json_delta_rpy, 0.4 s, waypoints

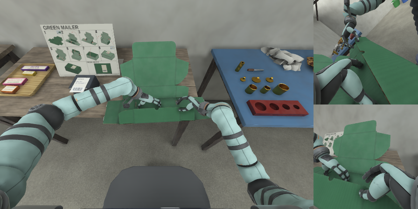R 465 -115 838, 1 76 -65, 100 4 6, 26, tips 7 24 103, 18 63 106, 3 63 105. L 495 44 786, 1 -3 -100, -9 100 -3, 81, tips 13 22 97, 17 -100 98, 5 -100 99. Base. Head 0 48. Camera 140 0 1340, 56 0 -83, 0 -100 0

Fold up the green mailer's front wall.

{"right": {"position": {"x": -43.9, "y": -11.0, "z": 15.2}, "rotation": {"roll": 2.3, "pitch": -15.9, "yaw": 0.4}, "grip": 0.30, "thumb": {"thumb_x": -4.4, "thumb_y": 0.9, "thumb_z": -1.1}, "index": {"index_x": -0.2, "index_y": -0.5, "index_z": -0.2}, "middle": {"middle_x": 0.0, "middle_y": -0.1, "middle_z": 0.1}}, "left": {"position": {"x": -0.9, "y": 1.0, "z": -9.5}, "rotation": {"roll": 0.6, "pitch": 0.3, "yaw": 0.1}, "thumb": {"thumb_x": 0.6, "thumb_y": -3.9, "thumb_z": 1.9}, "index": {"index_x": -0.1, "index_y": 0.0, "index_z": 0.0}, "middle": {"middle_x": -2.3, "middle_y": 2.0, "middle_z": 2.0}}, "base": {"forward": 0.1, "left": 0.0, "turn_left": 0.0}}
